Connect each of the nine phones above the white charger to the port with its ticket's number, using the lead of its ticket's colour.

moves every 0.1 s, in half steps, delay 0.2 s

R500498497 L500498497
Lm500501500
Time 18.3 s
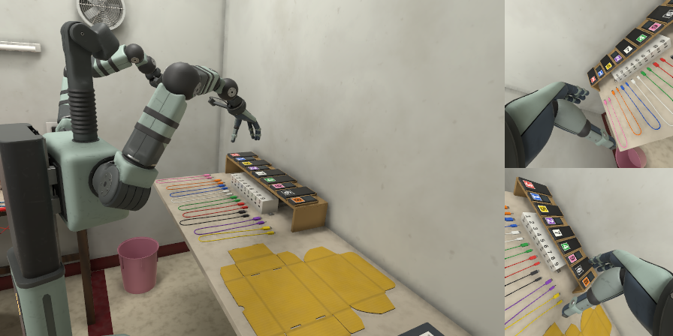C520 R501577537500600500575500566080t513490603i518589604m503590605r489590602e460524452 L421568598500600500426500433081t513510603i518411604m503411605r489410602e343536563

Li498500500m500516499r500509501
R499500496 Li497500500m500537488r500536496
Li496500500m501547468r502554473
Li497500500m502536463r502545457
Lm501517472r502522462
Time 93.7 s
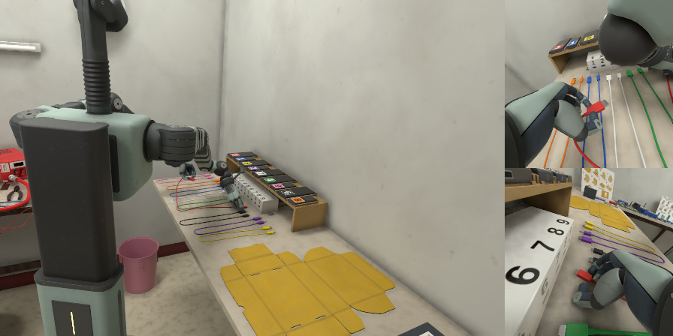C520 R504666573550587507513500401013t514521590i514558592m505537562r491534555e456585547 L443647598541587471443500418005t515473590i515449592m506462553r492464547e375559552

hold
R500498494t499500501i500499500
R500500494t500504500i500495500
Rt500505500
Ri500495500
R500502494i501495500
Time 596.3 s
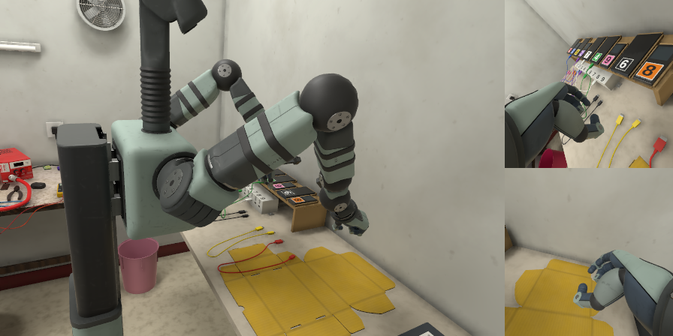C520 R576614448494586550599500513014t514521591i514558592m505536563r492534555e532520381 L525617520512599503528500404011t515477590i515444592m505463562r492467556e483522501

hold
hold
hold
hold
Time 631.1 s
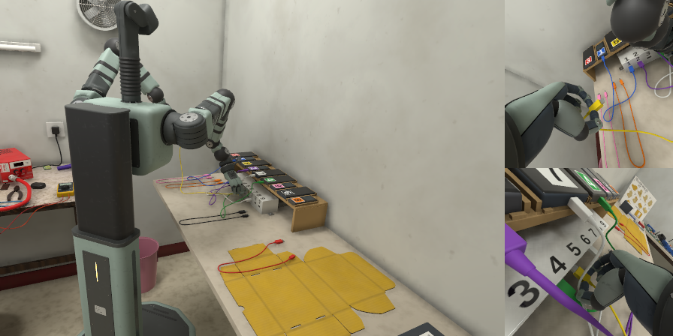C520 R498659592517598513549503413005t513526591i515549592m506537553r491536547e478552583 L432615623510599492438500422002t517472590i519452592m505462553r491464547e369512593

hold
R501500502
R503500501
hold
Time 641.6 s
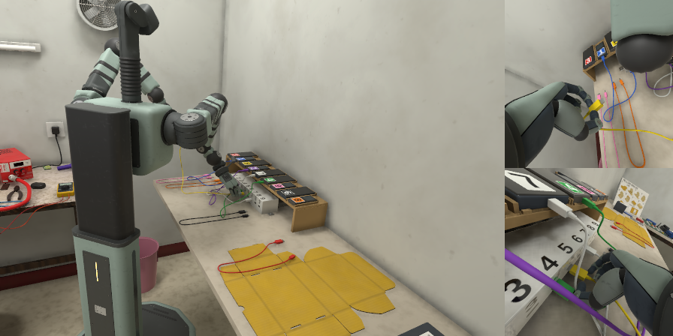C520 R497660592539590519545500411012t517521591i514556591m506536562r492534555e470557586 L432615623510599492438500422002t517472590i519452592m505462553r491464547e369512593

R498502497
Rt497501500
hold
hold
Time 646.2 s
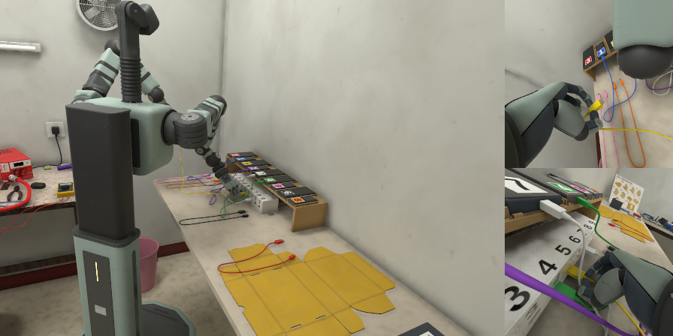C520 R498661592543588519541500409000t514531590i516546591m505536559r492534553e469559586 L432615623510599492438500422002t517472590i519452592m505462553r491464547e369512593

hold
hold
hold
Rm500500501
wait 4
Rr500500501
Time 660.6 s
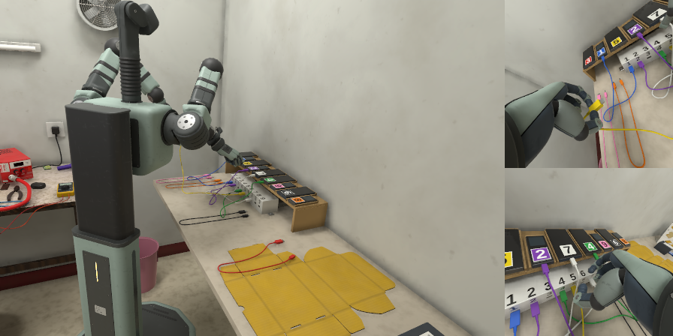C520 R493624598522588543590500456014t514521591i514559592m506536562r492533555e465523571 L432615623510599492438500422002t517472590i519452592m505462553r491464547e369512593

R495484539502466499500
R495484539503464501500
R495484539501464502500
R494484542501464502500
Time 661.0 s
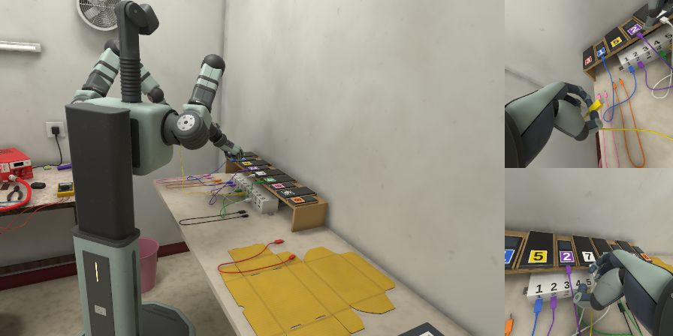C520 R491620607510587548598500481014t514521591i514559592m506536562r492533555e467520568 L432615623510599492438500422002t517472590i519452592m505462553r491464547e369512593

R494484542501464502500
R495484539502464499500
R494484538502466499500
R495486532501472502500e543502481
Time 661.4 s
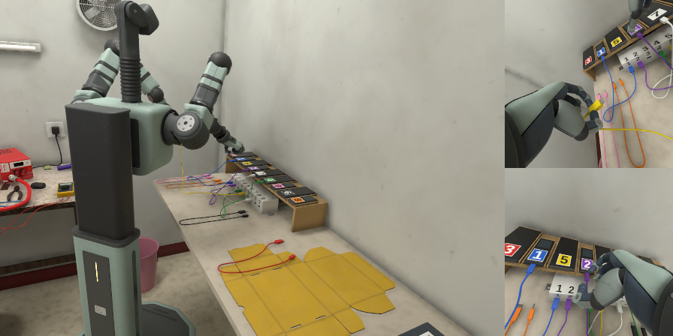C520 R490617617495587549600501509014t514521591i514559592m506536562r492533555e474517563 L432615623510599492438500422002t517472590i519452592m505462553r491464547e369512593

R498492516501484502500e531504489
Re511504498
hold
R496498498
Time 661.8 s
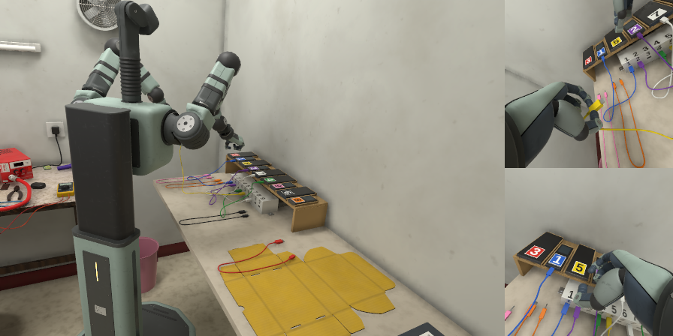C520 R489614624486587548596500528014t514521591i514559592m506536562r492533555e482517560 L432615623510599492438500422002t517472590i519452592m505462553r491464547e369512593

hold
hold
B499499499
B497496491
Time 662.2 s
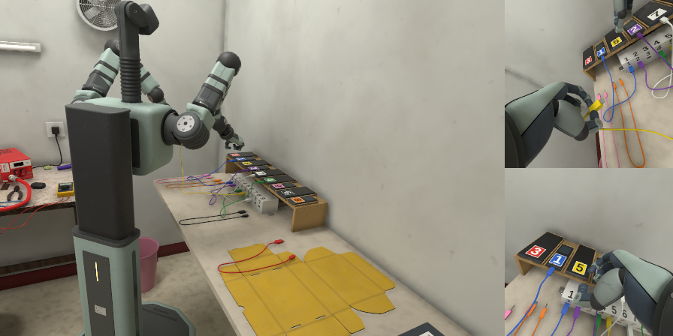C520 R489614624485587548596500528014t514521591i514559592m506536562r492533555e482516559 L432615623510599492438500422002t517472590i519452592m505462553r491464547e369512593

B493491478
B488485464
B483480451
B479476441
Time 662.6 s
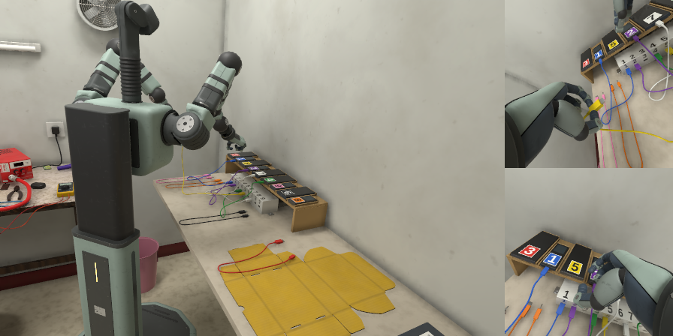C520 R493614620487587548597500525014t514521591i514559592m506536562r492533555e484516555 L436615621510599491435500424002t517472590i519452592m505462553r491464547e373512592

B476474434
B475472430
B475472428
B475473431
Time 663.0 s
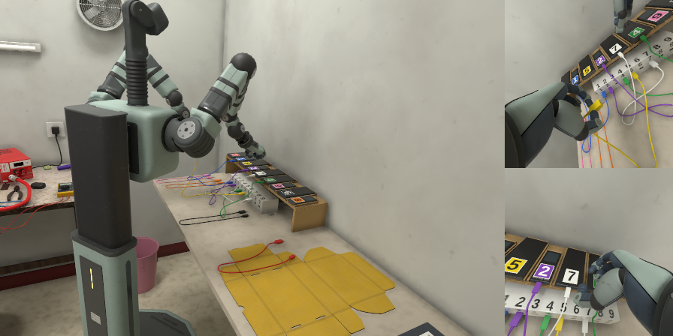C520 R517615590495587550600501508014t514521591i514559592m506536562r492533555e496516528 L461615600508599490423500436002t517472590i519452592m505462553r491464547e393512584

B477475436
B481477444
B485482455
B489487468
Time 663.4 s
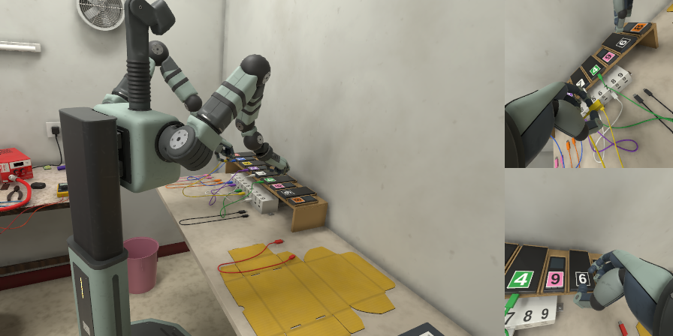C520 R536615554505587550599501489014t514521591i514559592m506536562r492533555e505516493 L483615575506599489412500452002t517472590i519452592m505462553r491464547e415512570

B494493482
hold
hold
hold
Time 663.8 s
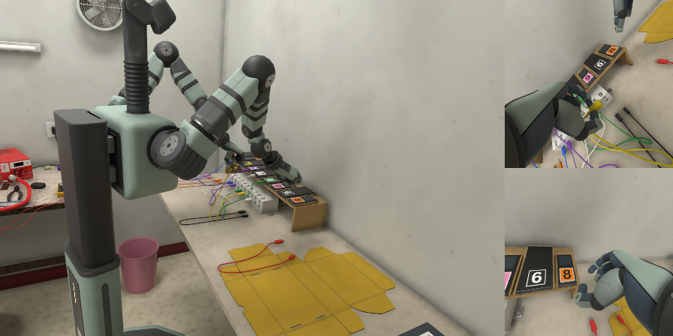C520 R544614527511586549597501477014t514521591i514559592m506536562r492533555e506517476 L495614555504599489407500463002t517472590i519452592m505462553r491464547e425512561

hold
hold
hold
hold
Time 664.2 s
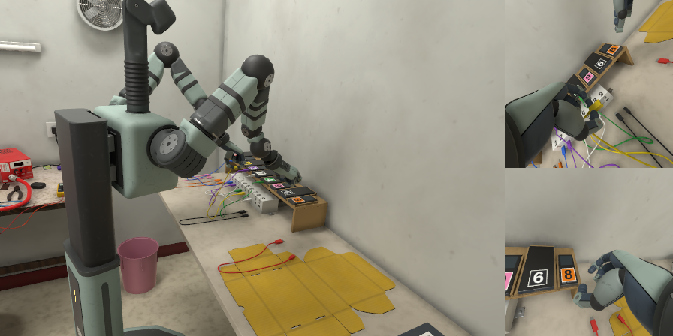C520 R544615529511587549597500477014t514521591i514559592m506536562r492533555e506517476 L494615556504599488407500463002t517472590i519452592m505462553r491464547e425512561

hold
hold
hold
hold
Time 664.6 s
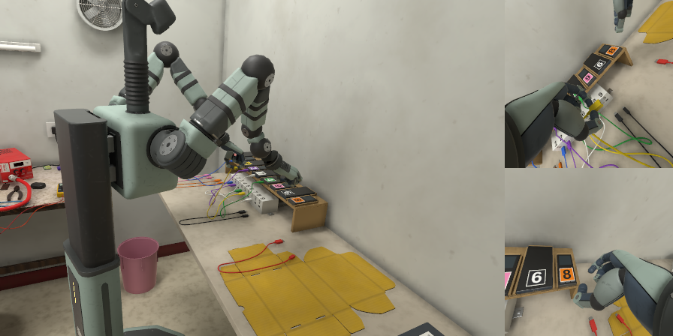C520 R544614528511587549597500477014t514521591i514559592m506536562r492533555e506517476 L495615555504599489407500463002t517472590i519452592m505462553r491464547e425512561

hold
hold
hold
hold
L493502514500488500500
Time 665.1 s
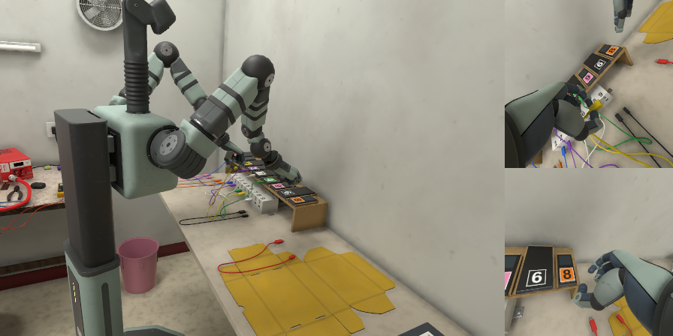C520 R544614528511587549597500477014t514521591i514559592m506536562r492533555e506517476 L494615555504599488407500463002t517472590i519452592m505462553r491464547e425512561

L489506530500474500500
L487508538502468501500
L487508543502466501500
L487508545500464500500
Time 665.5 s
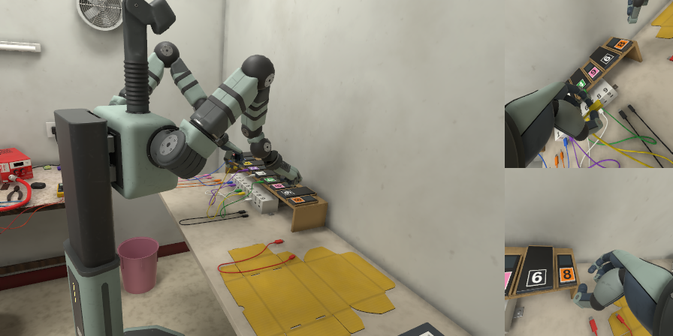C520 R544614528511587549597500477014t514521591i514559592m506536562r492533555e506517476 L494615559505599489411500455002t517472590i519452592m505462553r491464547e425512561

L486508547500462500500
L487508545502462501500
L487510545502464501500
L487510545502464501500
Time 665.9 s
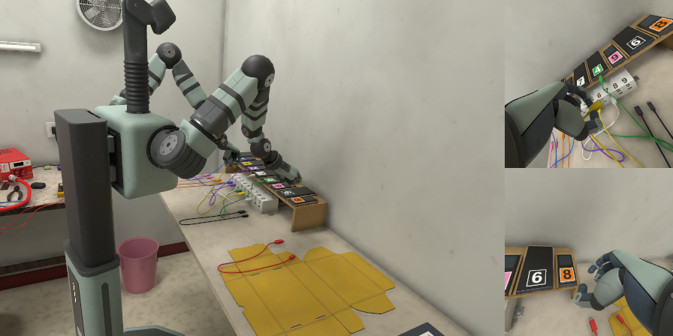C520 R544614528511587549597500477014t514521591i514559592m506536562r492533555e506517476 L491618570508599491429499429002t517472590i519452592m505462553r491464547e428513559

L487508545502464501500
L487508545500464500500
L487508545500464500500
L487508545502464501500
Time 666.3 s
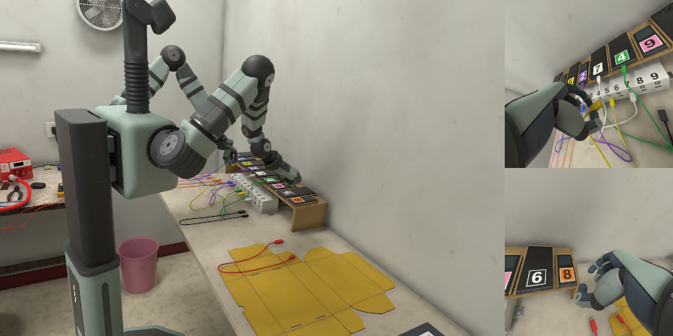C520 R544614528511587549597500477014t514521591i514559592m506536562r492533555e506517476 L489620579509599494448499415002t517472590i519452592m505462553r491464547e431515558

L487510543502464501500
L487510545500464500500
L487508545500464500500
L487508545500464500500
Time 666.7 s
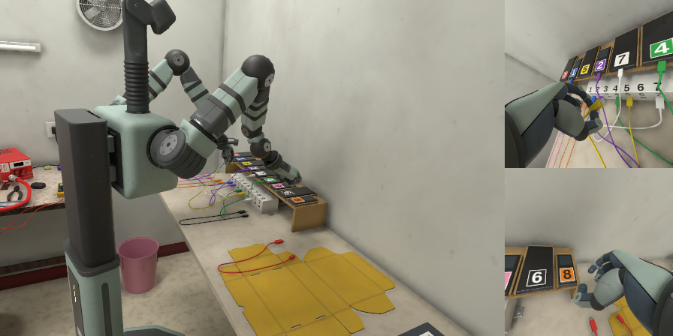C520 R544614528511587549597500477014t514521591i514559592m506536562r492533555e506516476 L486622590510599497477499403002t517472590i519452592m505462553r491464547e435518559

L487508545502462501500
L487508543501462503500
L487508543499464502500
L487510545500466500500
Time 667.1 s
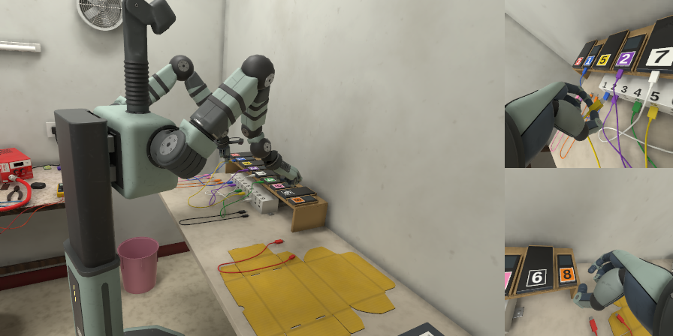C520 R544614528511587549597500477014t514521591i514559592m506536562r492533555e506516476 L483624601510599500506499400002t517472590i519452592m505462553r491464547e438523561

L487510547500466500500
L487514558500472500500
L489520571500484500500
L500528576500492500500
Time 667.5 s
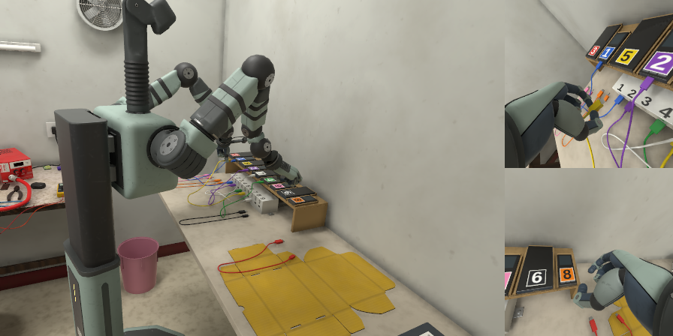C520 R544614528511587549597500477014t514521591i514559592m506536562r492533555e506516476 L481627612509600502531499405002t517472590i519452592m505462553r491464547e442529564

L514534570
L528534547
L536530527
L530522513
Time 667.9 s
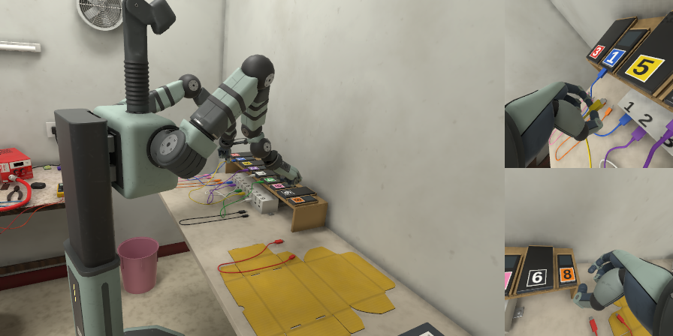C520 R544614528511587549597500477014t514521591i514559592m506536562r492533555e506516476 L482634627509600502537498407002t517472590i519452592m505462553r491464547e444540570

L519514507
hold
L500500500
L498498499501500498500
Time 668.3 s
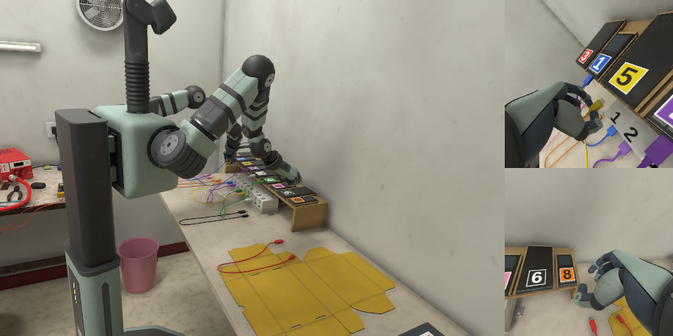C520 R544614528511587549597500477014t514521591i514559592m506536562r492533555e506516476 L488639630509600502537499407002t517472590i519452592m505462553r491464547e449550570

hold
hold
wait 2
L496498500
hold
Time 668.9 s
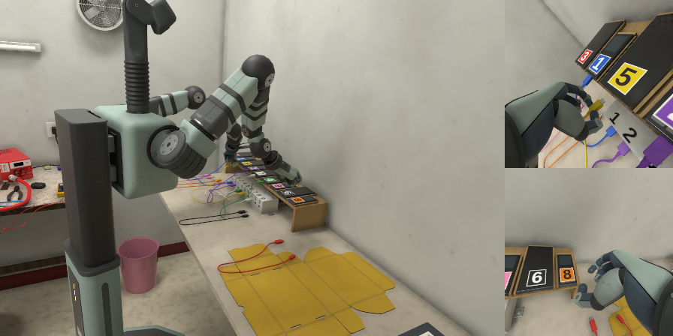C520 R544614528511587549597500477014t514521591i514559592m506536562r492533555e506516476 L488639631510600502536499407002t517472590i519452592m505462553r491464547e449550570

L496498500
hold
L498498499
hold
hold
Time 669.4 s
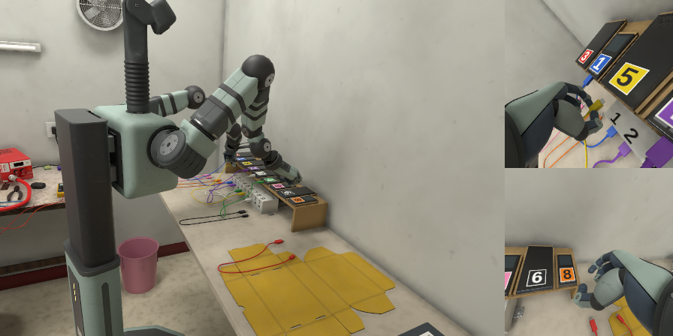C520 R544614528511587549597500477014t514521591i514559592m506536562r492533555e506516476 L488639631510600502537499407002t517472590i519452592m505462553r491464547e449550571

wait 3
L504498497504500497500
L508498497505500494500
L509500496508500493500
L509500496508498493500
L509500496508498493500
